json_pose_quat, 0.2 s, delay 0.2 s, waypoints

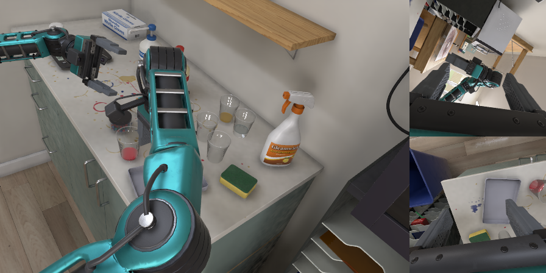R 474 -21 224, 0 0 -100, 0 100 0, 94. L 491 212 289, 29 -96 2, 32 12 94, 94. Camera 208 -405 689, 54 53 -65, 78 -61 16
{"right": {"position": [0.474, -0.021, 0.224], "rotation": [0.001, 0.000, 1.000, 0.000], "gripper": 0.094}, "left": {"position": [0.491, 0.212, 0.289], "rotation": [0.714, 0.664, 0.221, -0.016], "gripper": 0.094}}

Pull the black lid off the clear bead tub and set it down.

{"right": {"rotation": [0.000, 0.000, 1.000, 0.000]}, "left": {"position": [0.481, 0.194, 0.242], "rotation": [0.617, 0.780, 0.100, 0.026]}}
